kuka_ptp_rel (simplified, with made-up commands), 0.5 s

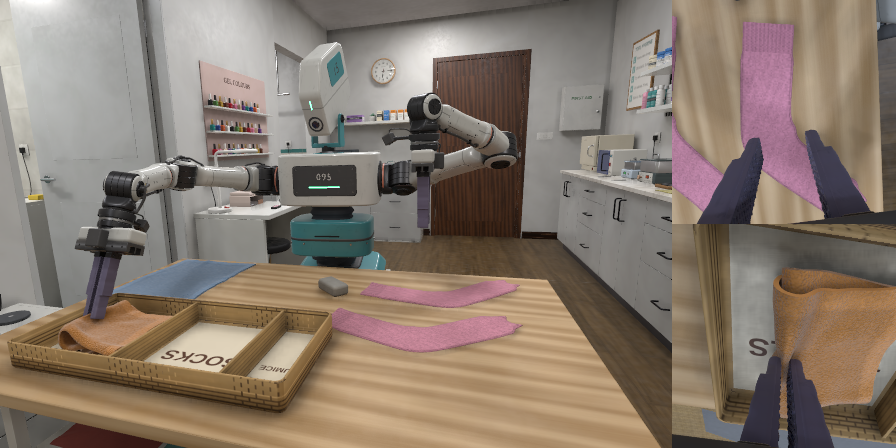R joints 100 30 -107 47 -85 64 -157, 731 -330 840, 43 -4 -90, 9 100 0, 7. L joints 119 60 -91 106 -69 109 -45, 399 299 963, 0 0 -100, -100 8 0, 42. Torso joints 212. Base. Camera 1335 280 1137, -96 -20 -19, -20 98 -3

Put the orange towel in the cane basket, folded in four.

R: PTP_REL {A1 -1.65, A2 2.02, A3 -0.17, A4 0.55, A5 -0.52, A6 -2.27, A7 -1.14}
R: GRIP(42.2)
L: PTP_REL {A1 0.00, A2 -0.07, A3 -0.01, A4 -0.03, A5 0.01, A6 0.01, A7 0.04}
